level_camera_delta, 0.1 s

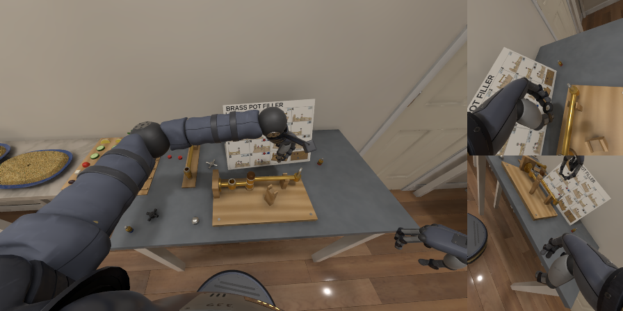R 494 499 94, 0 100 1, -58 0 81, 36, tips 14 21 124, 24 73 126, 6 73 125, -10 40 66, -21 39 59. L 179 422 383, -1 100 0, -72 0 -69, 19, tips 15 -29 124, 23 -63 125, 6 -62 125, -10 -43 56, -22 -42 51. Base. Camera 609, 0 73 68, 100 0 0

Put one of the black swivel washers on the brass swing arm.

R500500500t500500500i501500500m500500500r500500500l500500500 L546510490500506499485t500486496i499507498m500508496r500500500l500500500
